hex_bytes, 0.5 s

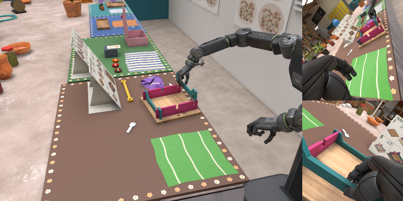R 181 734 1376, 6 98 -16, -94 0 -34, 5, tips 13 31 104, 20 49 105, 5 49 105, -8 36 47, -18 36 43. L 384 620 742, -13 98 12, 73 18 -65, 44, tips 13 -11 105, 20 -67 105, 5 -68 105, -8 -34 55, -19 -34 49. Base. Camera 851, -1 52 85, 100 2 0

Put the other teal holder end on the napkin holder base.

7F58078A27D88557DBFFF80080080080080080080080080080080080080080080080080080080080080072E800800800800800800800800800800800800800800800800800800
